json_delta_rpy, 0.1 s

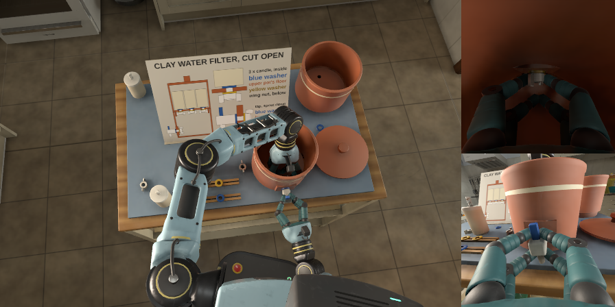R 363 18 879, 90 43 0, 43 -90 -7, 6, tips 18 -14 129, 19 8 129, -19 14 130, -19 -7 129. L 437 43 875, -43 -13 -89, -30 95 0, 16, tips 18 14 131, 19 -18 131, -19 -4 130, -19 7 130. Base. Camera 122 144 1941, 31 7 -95, 20 -98 0

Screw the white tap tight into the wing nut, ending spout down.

{"right": {"position": {"x": 0.2, "y": -0.3, "z": -0.1}, "rotation": {"roll": 0.5, "pitch": 0.2, "yaw": 0.0}, "grip": 0.00}, "left": {"grip": 0.01, "thumb": {"thumb_x": 0.0, "thumb_y": -2.5, "thumb_z": -0.9}, "index": {"index_x": 0.0, "index_y": 3.5, "index_z": -1.9}, "middle": {"middle_x": 0.0, "middle_y": 3.0, "middle_z": -2.0}, "ring": {"ring_x": 0.0, "ring_y": -3.5, "ring_z": -2.0}}}
